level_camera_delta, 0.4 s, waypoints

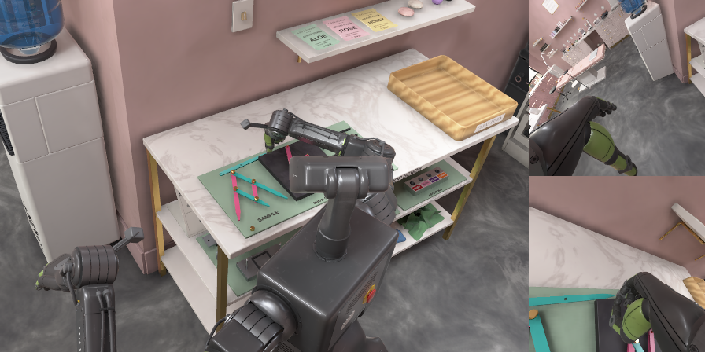R 97 1215 1401, -2 100 0, -2 0 100, 0, tips 18 39 107, 20 52 108, 6 43 74, -10 41 66, -21 39 59. L -293 932 622, 0 100 0, 78 0 -62, 96, tips 15 12 123, 21 -106 124, 4 -106 125, -13 -107 122, -28 -104 102. Base. Camera 1289, 5 69 72, 100 -7 0

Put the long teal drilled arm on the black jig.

R493501499500500500501t500501499i500499499m500500499r500500499l500500499 L500500500 B500500500
